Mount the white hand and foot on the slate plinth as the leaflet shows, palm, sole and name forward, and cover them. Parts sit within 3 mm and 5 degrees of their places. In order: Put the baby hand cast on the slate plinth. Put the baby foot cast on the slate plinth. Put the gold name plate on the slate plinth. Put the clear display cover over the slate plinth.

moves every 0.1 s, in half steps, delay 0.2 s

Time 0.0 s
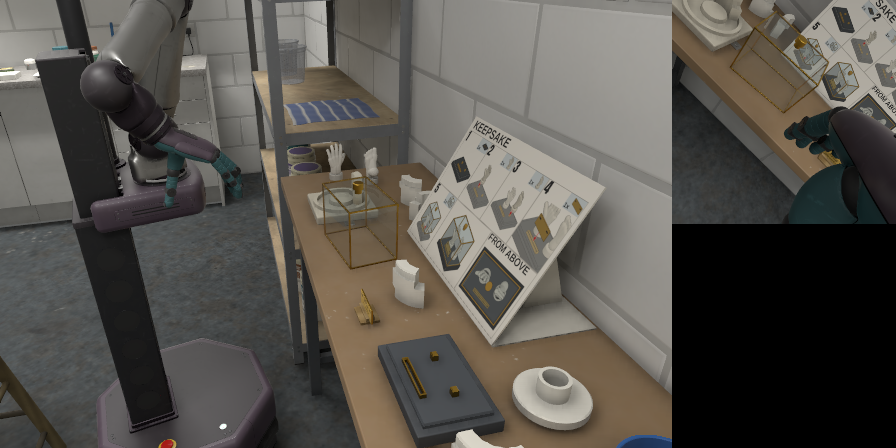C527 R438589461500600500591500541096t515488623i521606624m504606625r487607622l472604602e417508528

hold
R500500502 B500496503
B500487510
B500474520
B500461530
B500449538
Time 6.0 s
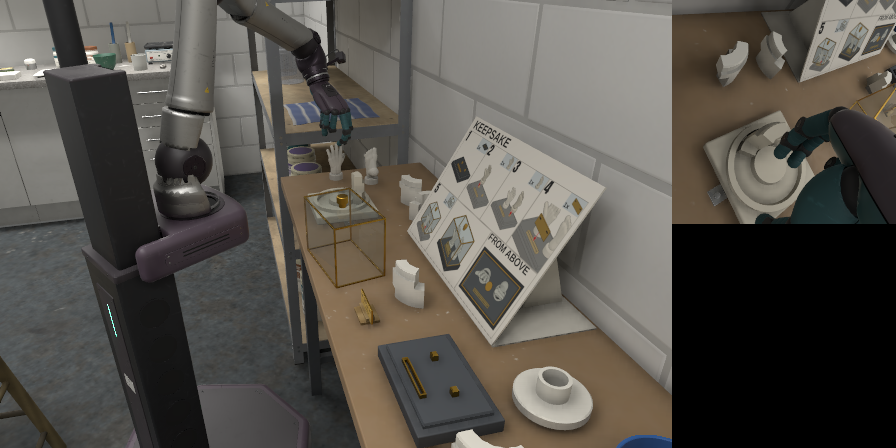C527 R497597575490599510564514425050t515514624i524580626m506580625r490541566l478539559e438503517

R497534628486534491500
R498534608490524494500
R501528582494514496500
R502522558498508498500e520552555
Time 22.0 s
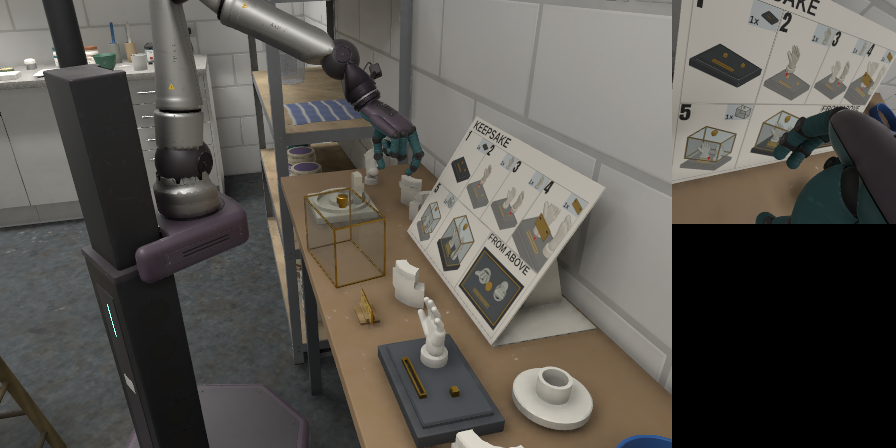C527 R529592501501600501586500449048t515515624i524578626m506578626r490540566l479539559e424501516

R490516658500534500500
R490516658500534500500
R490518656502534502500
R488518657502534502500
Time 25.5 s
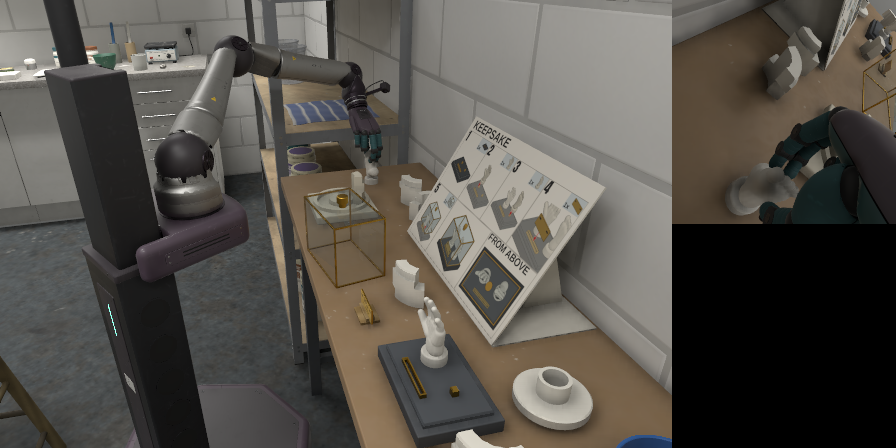C527 R522621598500600500535500406024t515525624i524564626m506565626r490540566l479539559e436547579

Rt500504500i500499500m500494500
Rt500505500m500494500
Rt500501500i499499499m500499499
Rt500508498i499493498m500496497r500500499l500500499
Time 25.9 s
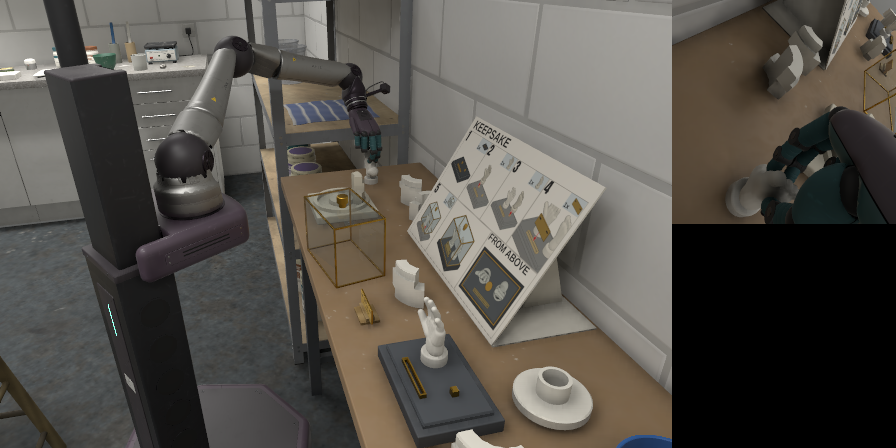C527 R522621598500600500535500406017t515528625i524561626m506559626r490540566l479539559e436547579

Rt501516495i498489497m499492496r500500497l501500497
Rt502522492i498488496m499489495
Rr500500497l501501497
Rt502521493i498488496m499489495r500500497l501501497
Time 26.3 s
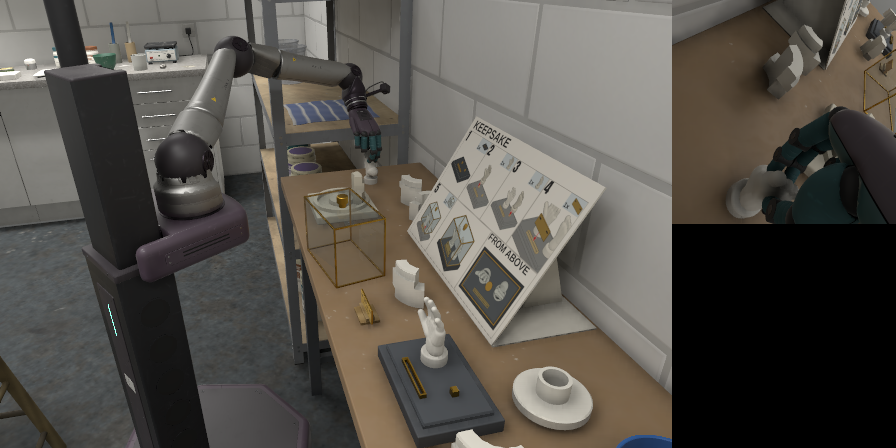C527 R522621598500600500535500406013t515530624i524559625m506558625r490540564l479539557e436547579

hold
Rr500500497l500500498
R500490498
R500476498r500501497l500500498
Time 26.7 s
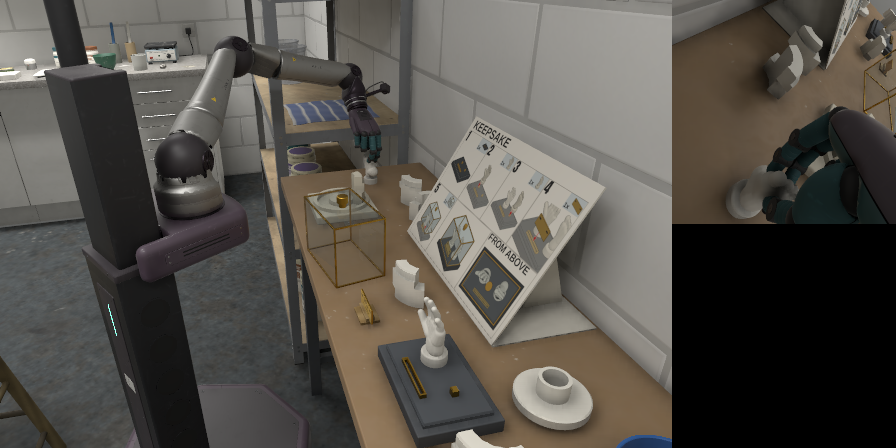C527 R522621598500600500535500406013t515530624i524559626m506558625r490540560l479540554e436547579

R500458496
R498442492
R501436480500496500500r500501498l500501499
R507436460500492500500
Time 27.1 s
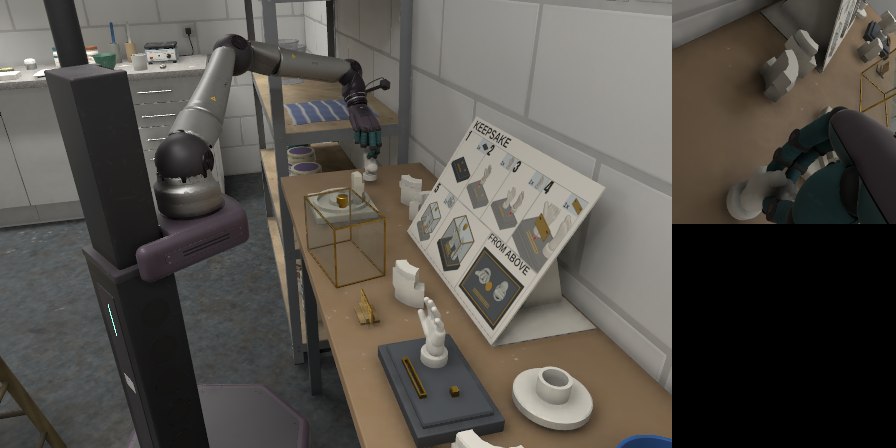C527 R522617598500600500535500406013t515530624i524559626m505558625r490541558l479540552e436545578

R516438433500488500500
R525432409500484500500m500490496r500501499l500501499
R530426389500480500500
R536424375500478500500
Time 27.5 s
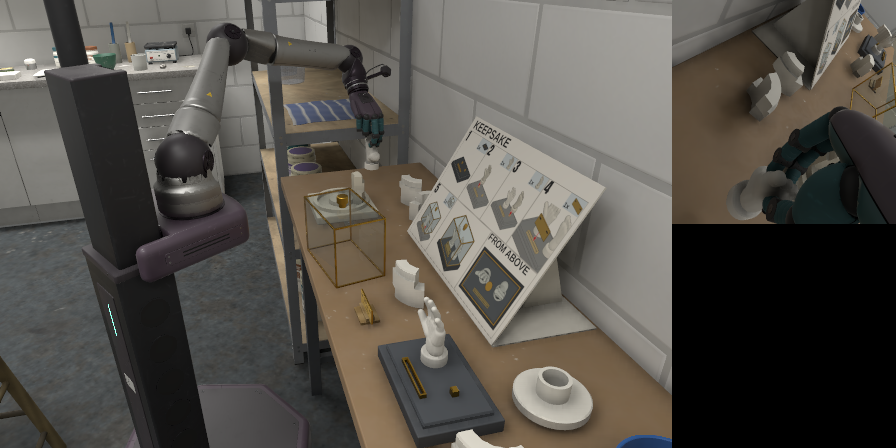C527 R524607591500600500539500408013t515530624i524559626m505558625r490542556l478541551e434539574

R537424365500476500500
R539426361500474500500
R539430357500474498500
R539436355500474498500
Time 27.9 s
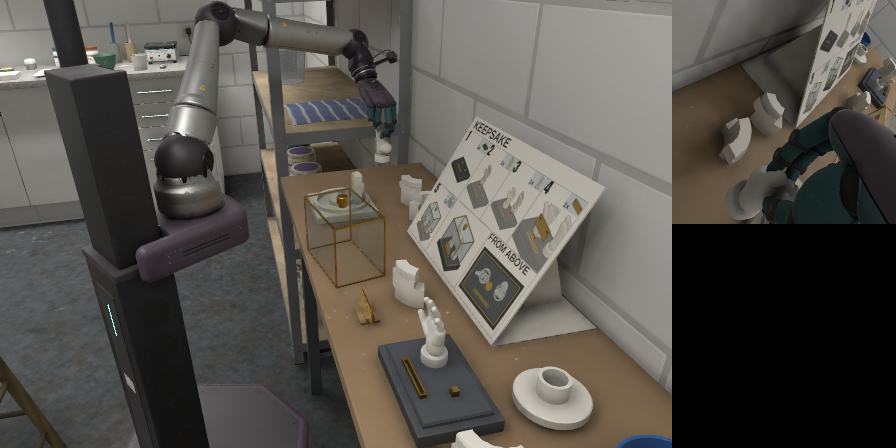C527 R530594571500600500551500414013t515530624i524559626m506558626r490543556l478542551e432526564

R539444351498472498500
R537452347498472500500
R535462345498472500500
R534470343500472500500
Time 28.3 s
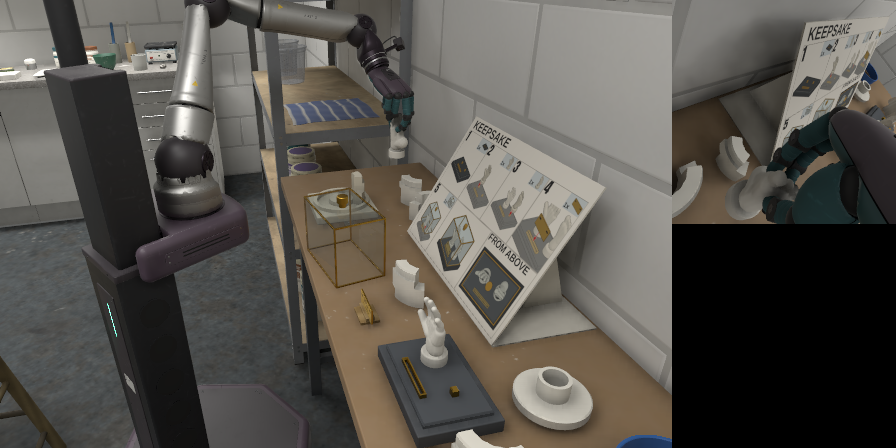C527 R537584547500600500564500423013t515530624i524559626m506558626r490543556l478542551e431515551

R532480343500472498500
R532486341500470498500
R528494341500470498500
R528500341500470498500
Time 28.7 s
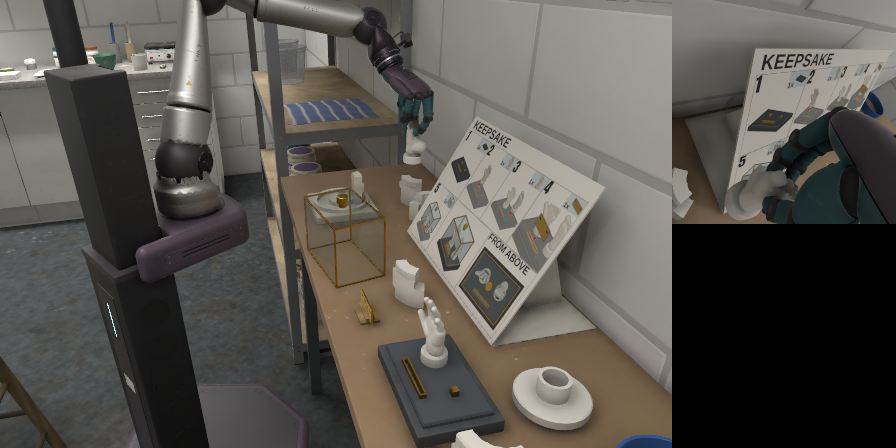C527 R543579521500600500576500435013t515530624i524559626m506558626r490543556l478542551e433507536

R526506341500472498500
R526510339500472498500
R524514339500472498500
R522516339500470498500
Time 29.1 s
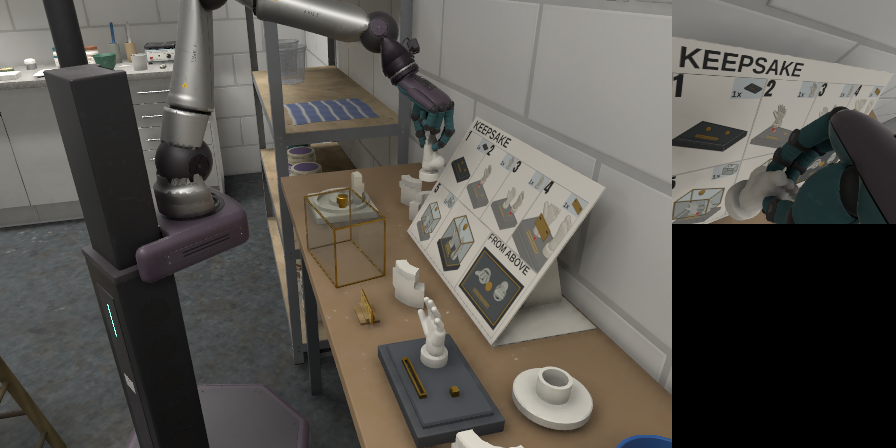C527 R548580495500600500586500449013t515530624i524559626m506558626r490543556l478542551e438504524

R520518339500470498500
R520520339500470498500
R518522339500470498500
R516522339500470498500
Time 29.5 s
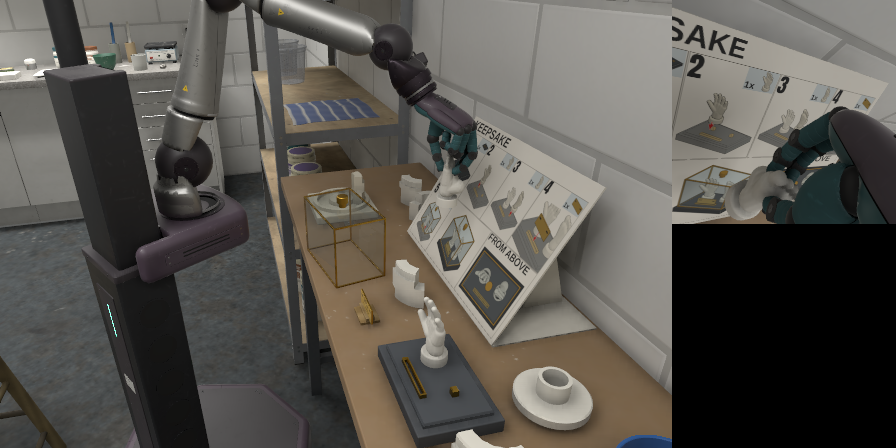C527 R552583465500600500594500466013t515530624i524559626m506558626r490543556l478542551e450505509

R514524339500470498500
R512524341500470498500
R510528342500470498500
R506528342500472496500
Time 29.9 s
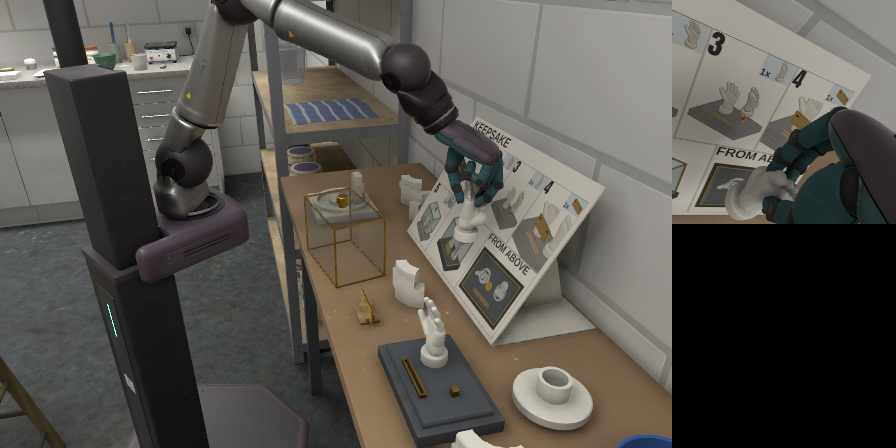C527 R555587441500600500598500480013t515530624i524559626m506558626r490543556l478542551e458509497

R500532342500472498500
R494534344500472498500
R483538353500474498500
R471540363500476498500
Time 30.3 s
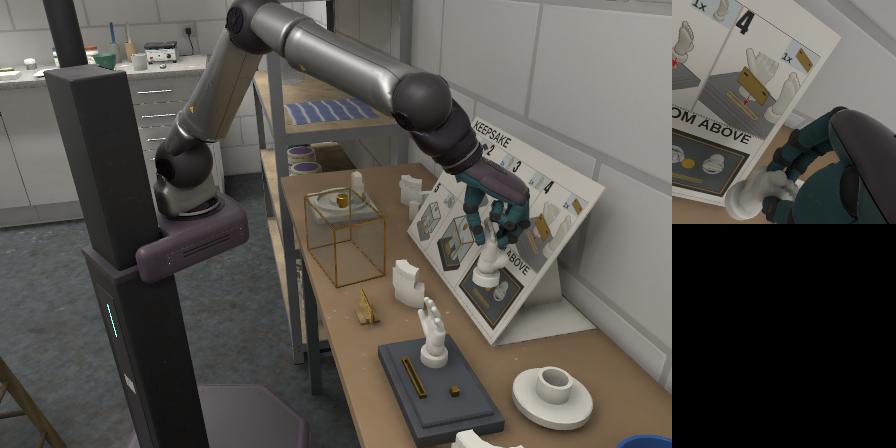C527 R557593412501600500600499499013t515530624i524559626m506558626r490543556l478542551e470523471

R456544381500480498500
R444546398500484498500e493570418
R435546420500490498500
R430544440500494498500
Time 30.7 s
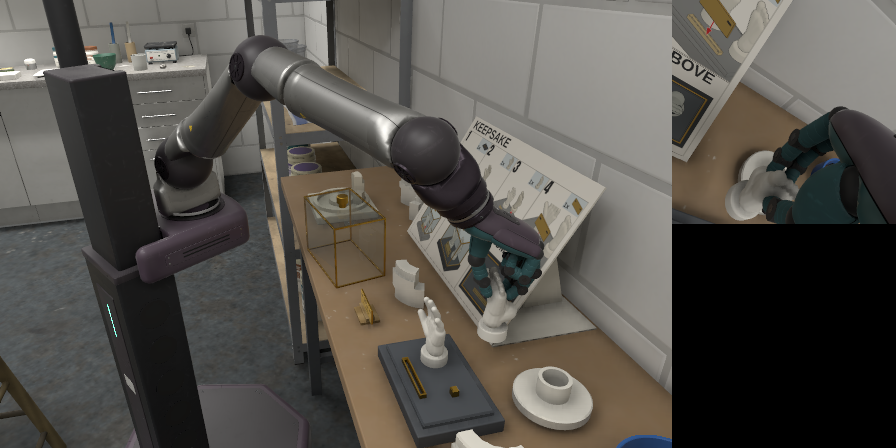C527 R552599392501600500599499511013t515530624i524559626m506558626r490543556l478542551e471534456

R437538460500496500500
R447530476
R466518487
R480508495
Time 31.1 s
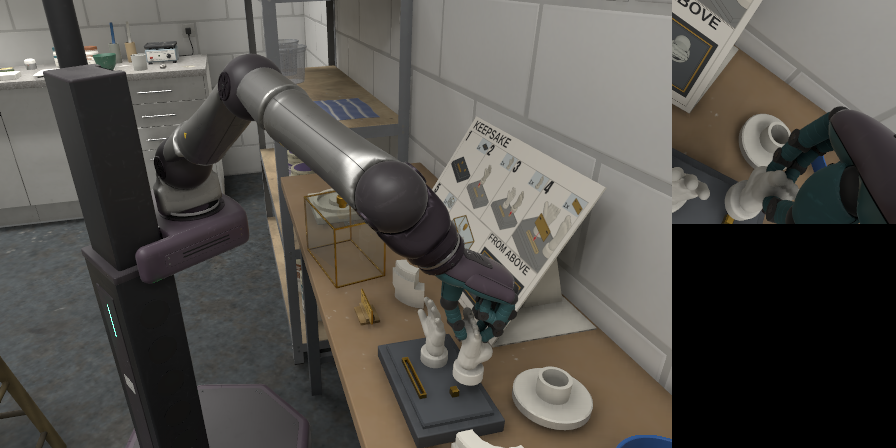C527 R542607382502600500599498515013t515530624i524559626m506558626r490543556l478542551e468540448

hold
hold
hold
hold
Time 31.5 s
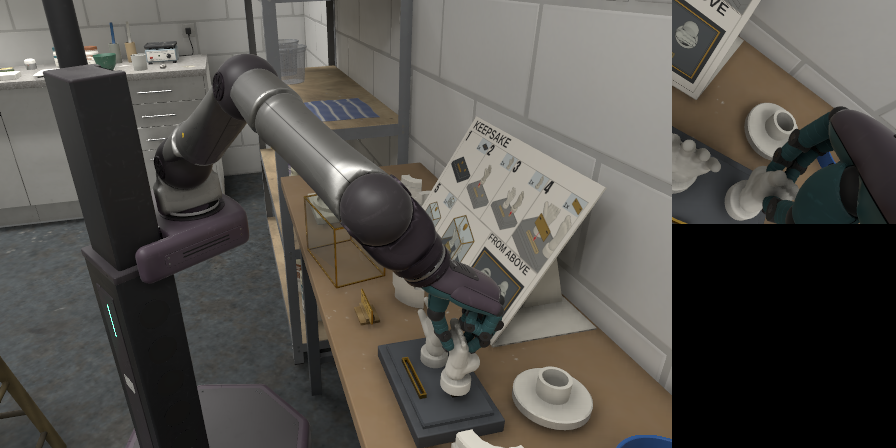C527 R538609381501600500599499515013t515530624i524559626m506558626r490543556l478542551e466539447

hold
R498498504
R498498508
hold
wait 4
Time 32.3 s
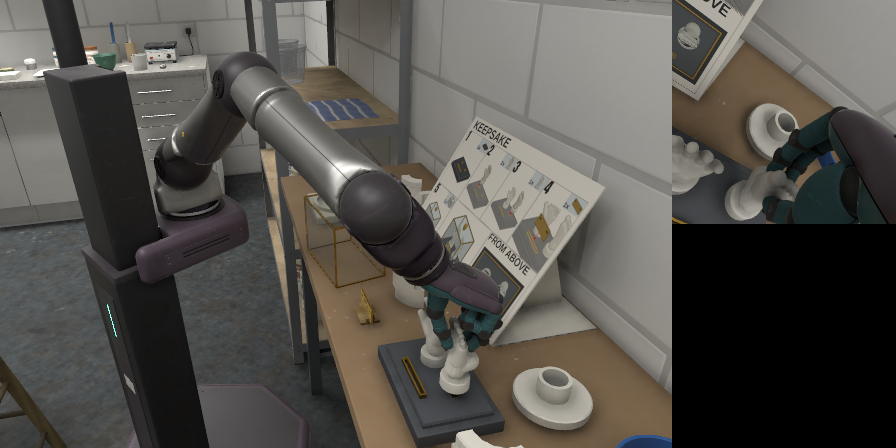C527 R538609381501600500599499515013t515530624i524559626m506558626r490543556l478542551e466539447

R498502500498500498500
R498504500498502496500
R498504500
R498504500
R500506502
R500510502
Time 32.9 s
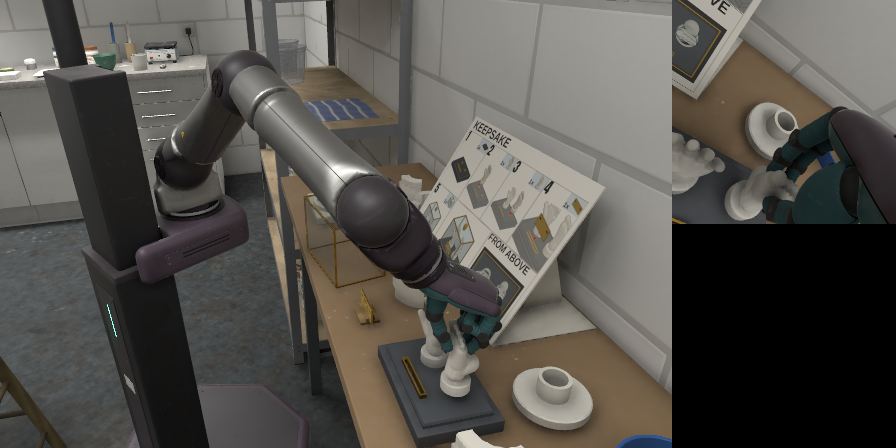C527 R538610381503600499599497514013t515530624i524559626m506558626r490543556l478542551e466538447

R500510502
R498510502
R498512502
R498512502
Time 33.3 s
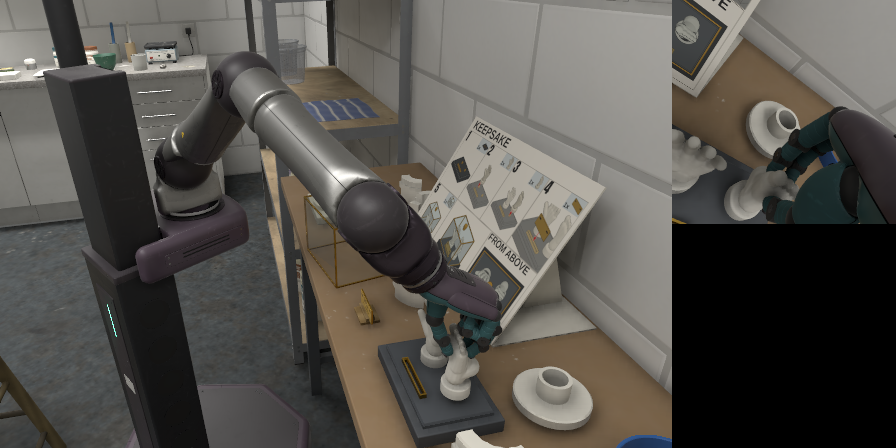C527 R538611381503600499599497514013t515530624i524559626m506558626r490543556l478542551e466539447

R498512502
R498510502
hold
R500498502
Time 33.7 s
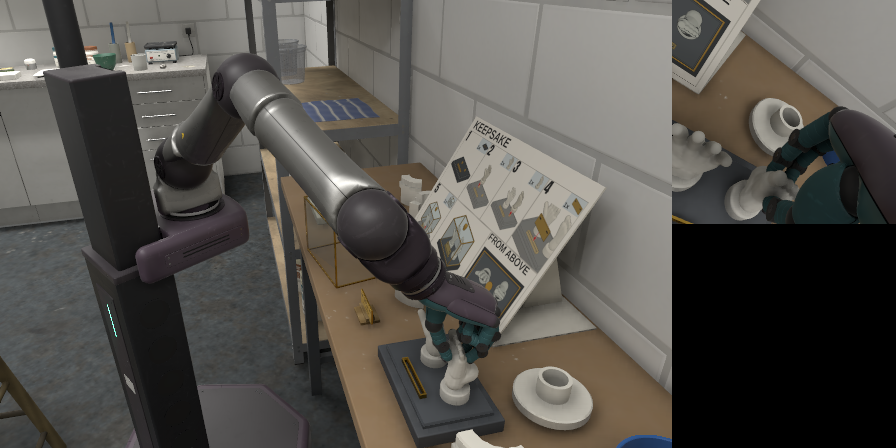C527 R538614381503600499599497514013t515530624i524559626m506558626r490543556l478542551e466539447

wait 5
Rt501515495i499492497m500493496
Rt500504499i500498499m500498499
Rt500499500i500501500m500501500
Rt500497500i500504500m500503500
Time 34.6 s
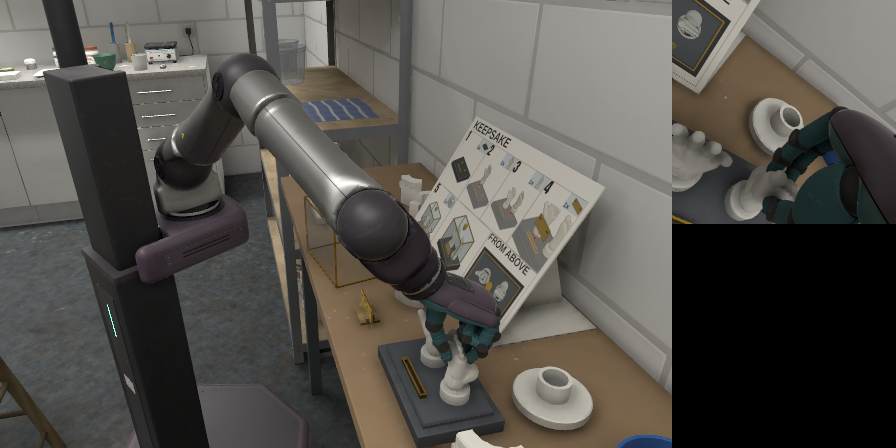C527 R538613381503600499599497514013t515530624i524558626m506558625r490543556l478542551e466539447

Rt500495500i500507500m500506500r500500501
Rt500492500i499511500m500512500r500497503l500499501
Rt500496500i499508500m500509500r500498506l501498505
Rt501500500i500504500r500499504l500499504
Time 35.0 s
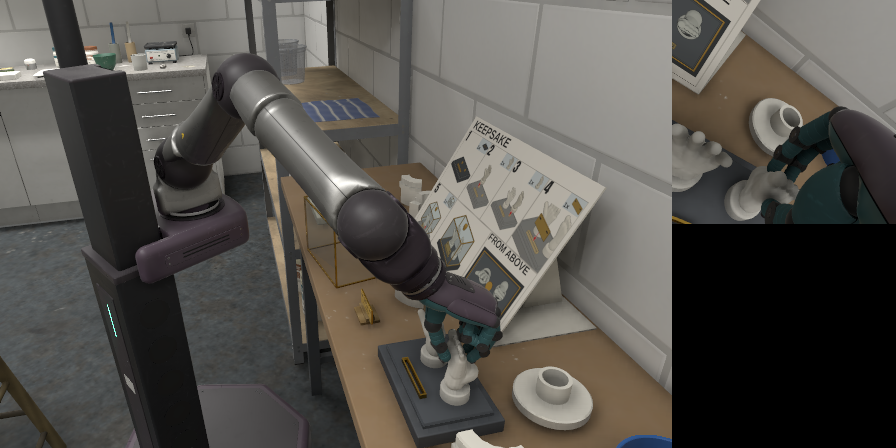C527 R538613381503600499599497514021t515526624i524563626m506561626r490543556l478542551e466539447

Rt500502500r500500503l501499506
Rr500500502
Rl501499504
Rr500500502l500500502
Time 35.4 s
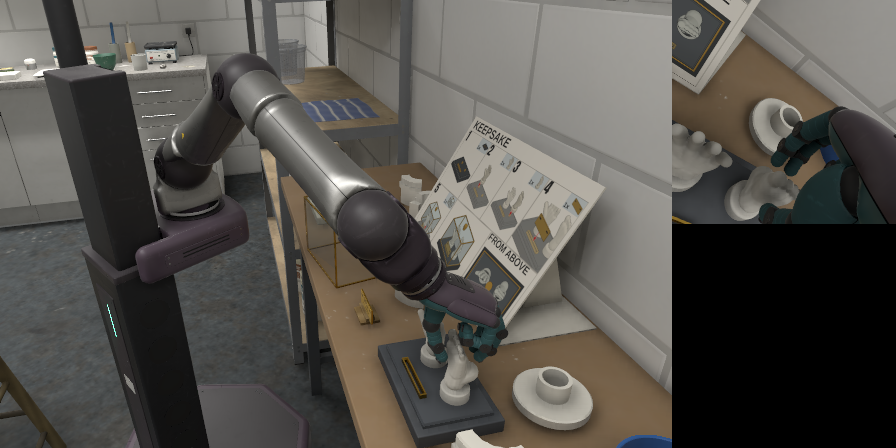C527 R538613381503600499599497514032t515523624i524570626m506570626r490540561l478540556e466539447

Rr500500502
Rr500500502
Rr500500502
R498488502
R498470502
R496448500
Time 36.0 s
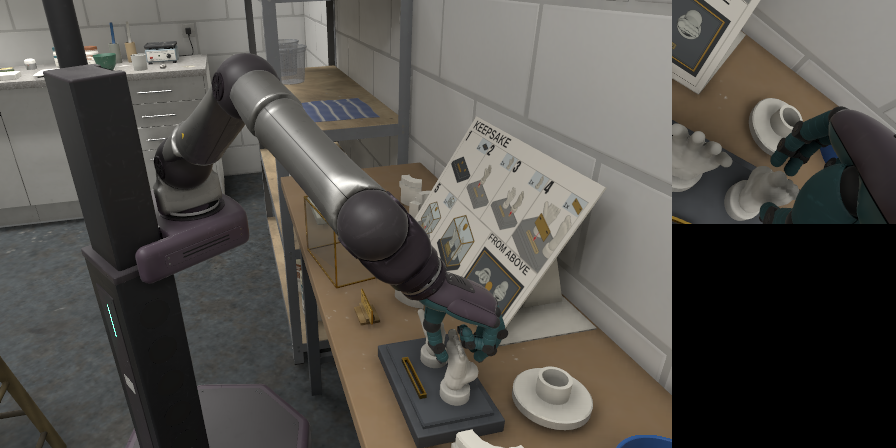C527 R538613381503600499599497514031t515524624i524570626m506570626r490540565l479539559e466539447

R494430500
R486426506500500498500
R477430517502498496500
R461442537502498490500
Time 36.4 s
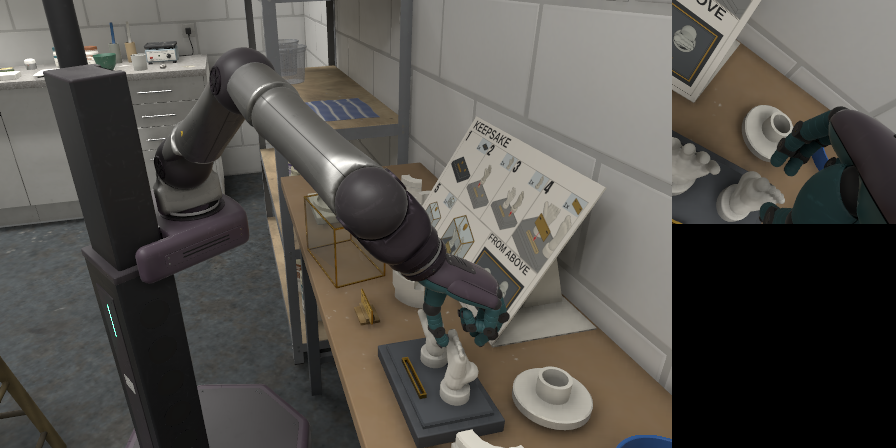C527 R537603381503600499599497514031t515524624i524570626m506570626r490540566l479539559e464536448

R448446560504496486500
R433458586503496480500
R424472609505496476500
R420496625505494474500e425416579
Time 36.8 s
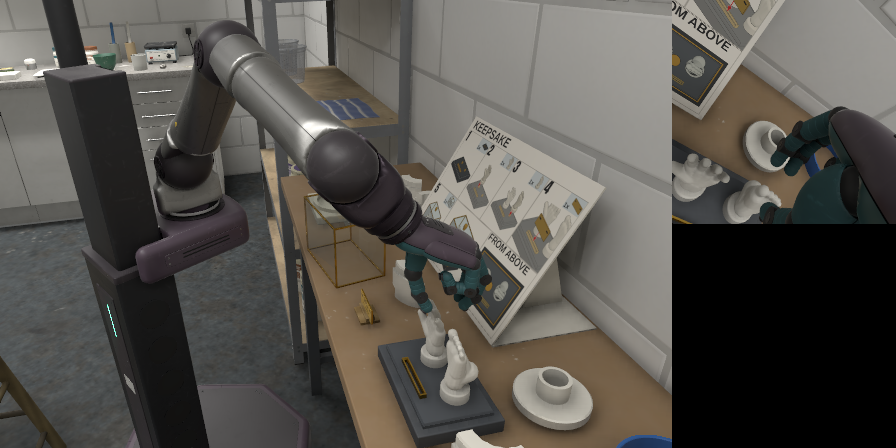C527 R532595387509600501598491515031t515524624i524570626m506570626r490540566l479539559e459528452

R423520631505494474500e441432576
R431548629505494476500e464454567
R438574620507496478500e480472545
R448594612507496480500e493490518
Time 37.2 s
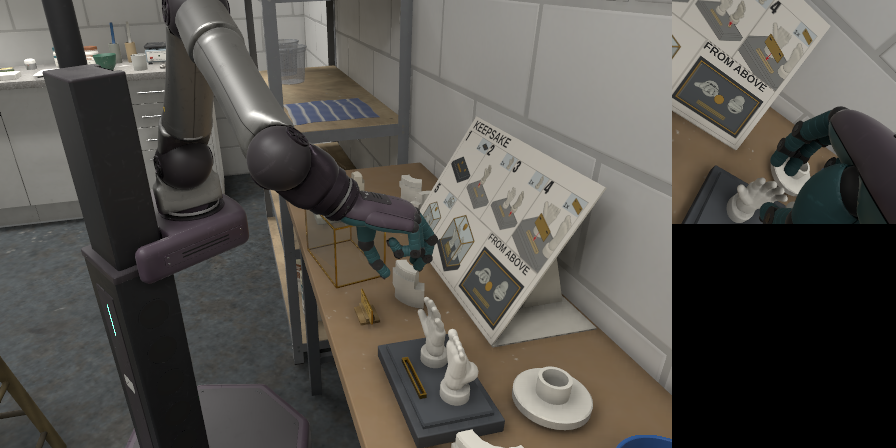C527 R518596410526597504595474518031t515524624i524570626m506570626r490540566l479539559e445511468

R458606600505496482500e512504498
R469606585504496486500e523516483
R480598571
R492580554502498496500
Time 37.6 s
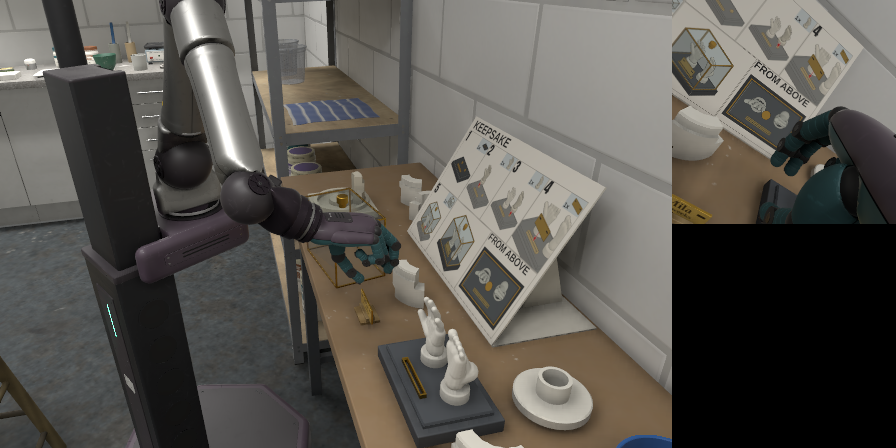C527 R511610425535593507591464519031t515524624i524570626m506570626r490540566l479539559e444510470

R497564540
R499542526
hold
hold
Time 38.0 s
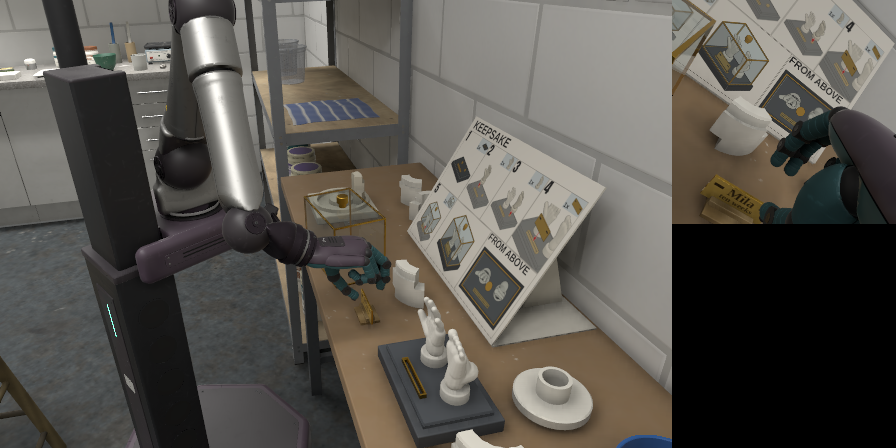C527 R510624435538592508590461520031t515524624i524570626m506570626r490540566l479539559e449514466

hold
hold
R498516500500500498500
R498532500500502498500
R498546500
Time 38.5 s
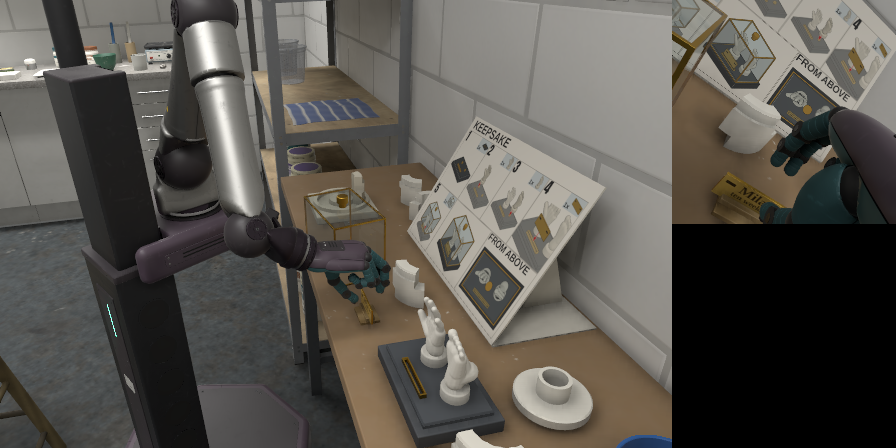C527 R510625435538592509590461520031t515524624i524570626m506570626r490540566l479539559e450514465

R498544500
R498532500
hold
hold
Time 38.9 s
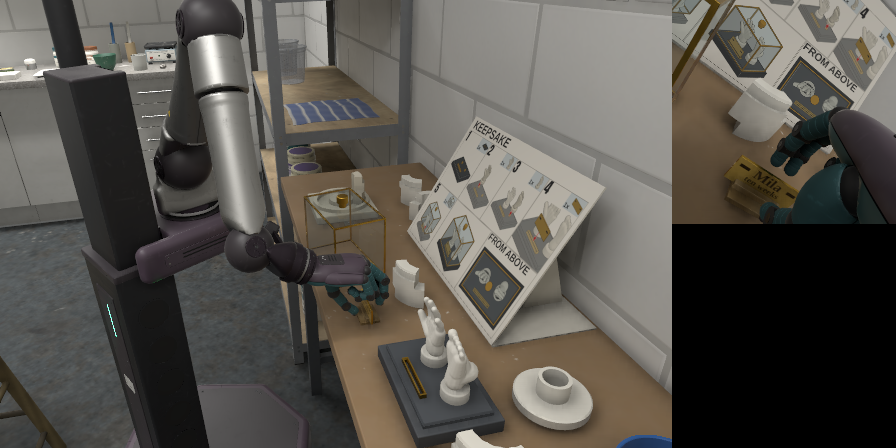C527 R510632435539592508590460519031t515524624i524570626m506570626r490540566l479539559e452518461

R500500502
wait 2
Rt500507501i498496500m498496501
Rt502517497m498494499
Rt502518496i499495500m498493498
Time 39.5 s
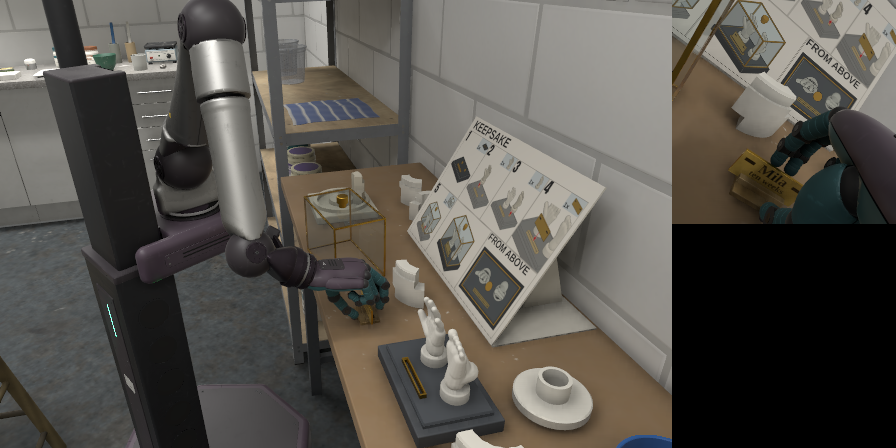C527 R510633435539592508590460519029t515525625i523569626m506569626r490540566l479539559e453519460

Rt503518495i499495500m499493498
Rt503514495i500494499m500494498
Rt502513496i499494499m500494499
Rt502513495i499493498m500494498
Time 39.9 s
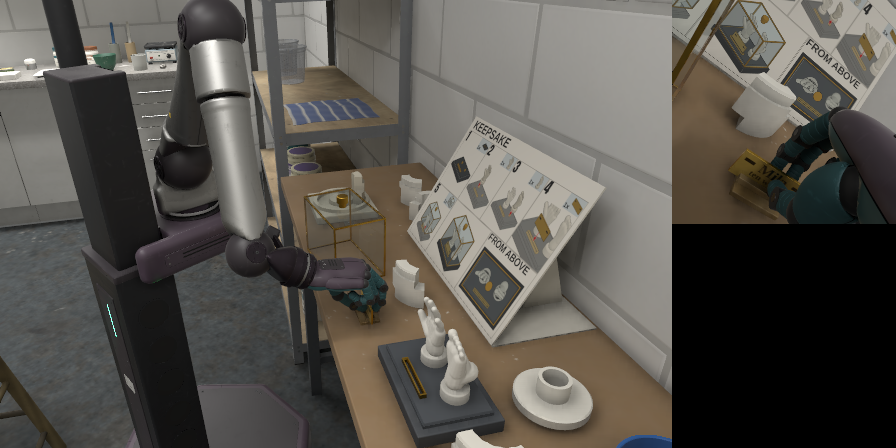C527 R510633435539592508590460519001t518546620i522562625m504561624r490540566l479539559e453519460

Rt501514494
Rt502515492i500494498
Rt501516491
hold
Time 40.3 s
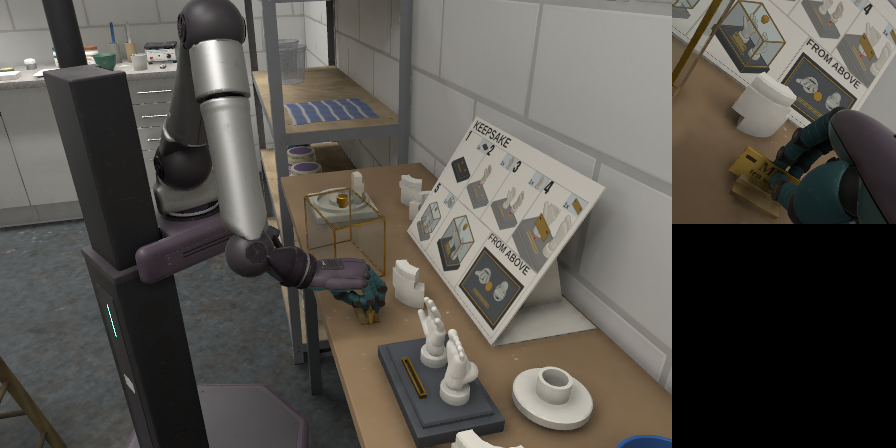C527 R510633435539592508590460519000t518549620i521561625m503561625r490540566l479539559e453519460

Ri499493498
hold
hold
R498482502
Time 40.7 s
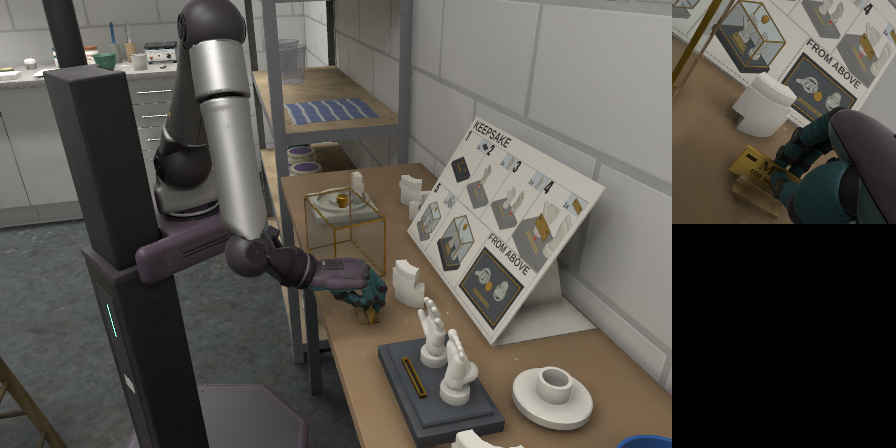C527 R510634435539592508590460519000t518550619i522562625m503562625r490540566l479539559e453519460

R496466500
R494452490
R491450476500498500500
R490450452500494500500
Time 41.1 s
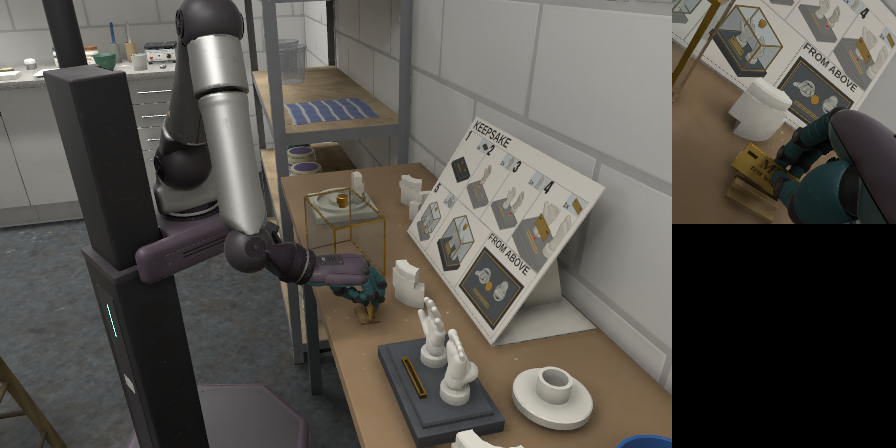C527 R509629435539592508590460519000t518551619i521563626m503561624r490540566l479539559e451517462

R493452428500492500500
R501458404500488500500e513520474
R508468388500488500500e533538459
R518478379500486500500e538554445
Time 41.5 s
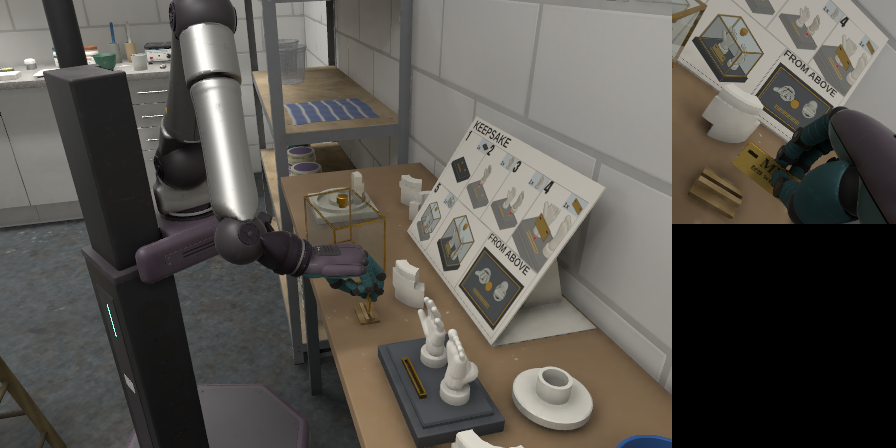C527 R508621424539592510589460523000t518551619i521563626m503561624r490540566l479539559e450516462

R528486379500486500500
R536494385500486500500
R544502392500488500500
R549512406498490500500
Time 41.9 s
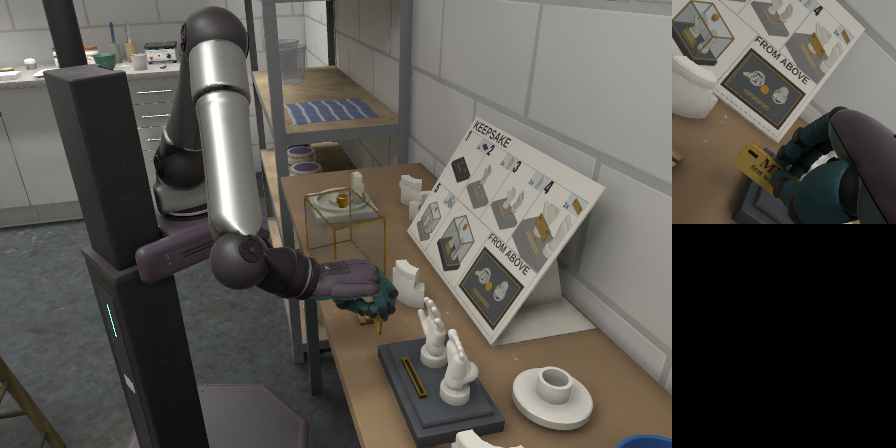C527 R512618404537592513587461530000t518551619i521563626m503561624r490540566l479539559e456526452

R551520422
R546520440
R537518459
R521512477
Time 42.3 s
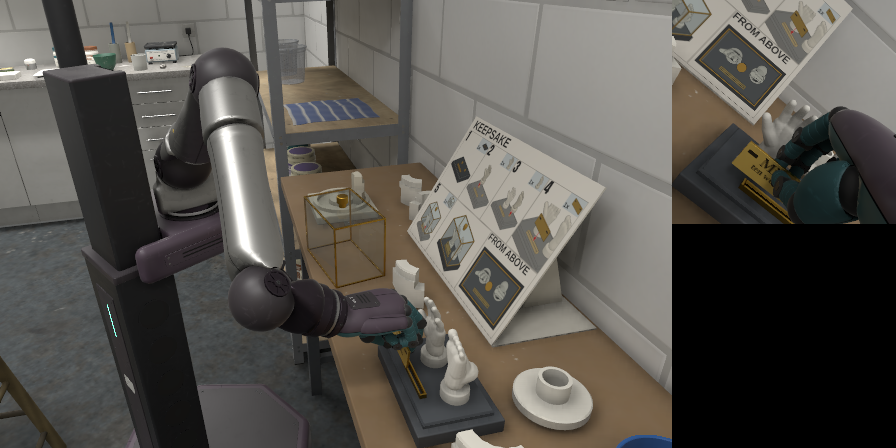C527 R520621391536592515585461534000t518551619i521563626m503561624r490540566l479539559e459536443

hold
R504500498
hold
R500498502
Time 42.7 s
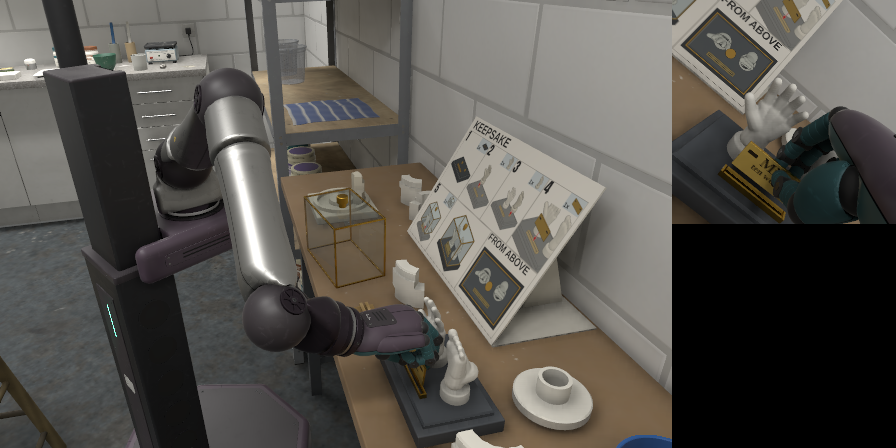C527 R524623387536592514585461534000t518551619i521563626m503561624r490540566l479539559e460543439

hold
R498500502502500496500
R496502500502500492500
R494506500504502490500
R492506500504502488500
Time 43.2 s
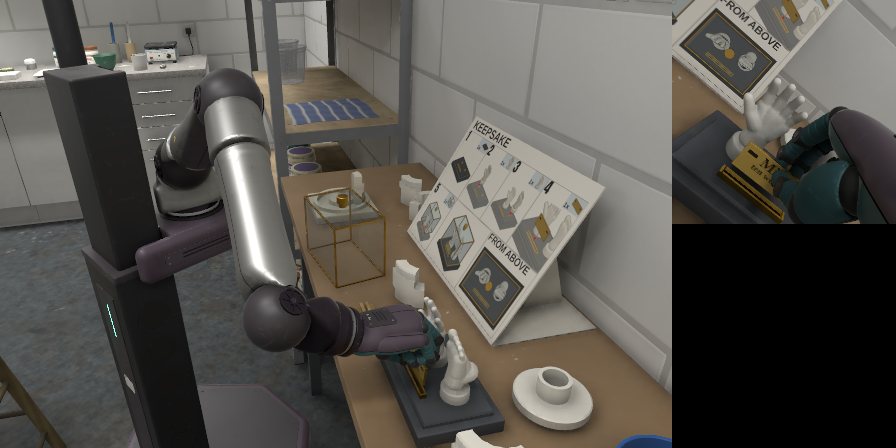C527 R524623386538591515585459534000t518551619i521563626m503561624r490540566l479539559e460543439

R494506500504502490500
R496504500
R498506502502500496500
R500506502
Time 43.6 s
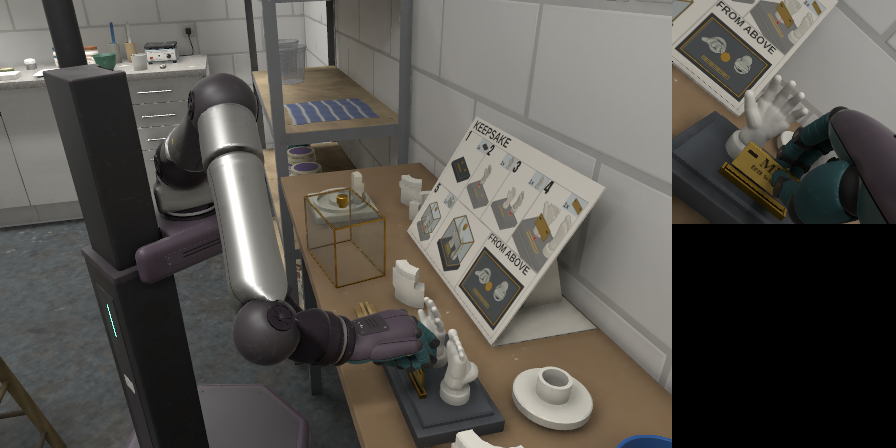C527 R523624386543589516583454532000t518551619i521563626m503561624r490540566l479539559e458544437

R500508502
R500508502
R498510502
R498510502
